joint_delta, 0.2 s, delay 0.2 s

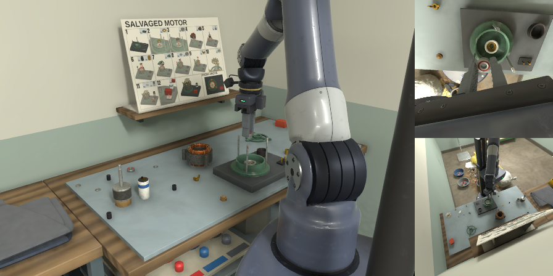R joints 50 31 87 1 62 -51, 345 -338 168, 1 1 -100, 1 -100 -1, 25. Torso joints 534. Base. Camera -30 577 514, 46 -82 -35, -87 -49 0

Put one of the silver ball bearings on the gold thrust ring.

R521578509497411480476 B500500500
